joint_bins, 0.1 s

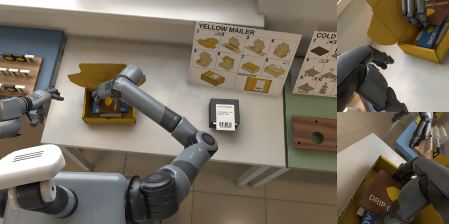R joints 36 36 -46 106 71 -69 -32, 498 1 103, 0 0 -100, 2 100 0, 79, tips 17 -2 124, 28 93 125, 6 94 125, -17 94 121. L joints 38 97 -74 137 33 -30 55, 452 231 126, -2 0 -100, -89 46 2, 96, tips 17 13 122, 29 -106 123, 6 -107 125, -18 -107 121. Torso joints 626. Base. Camera -21 -242 1298, 37 0 -93, 2 -100 1

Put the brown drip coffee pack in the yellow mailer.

128 128 128 128 128 128 128 170 128 128 128 128 128 128 128 128 128 128 128 128 128 128 128 128 128 128 128 255 128 128 128 128 128 128 128 128 128 128 128 128 128 128 128 128
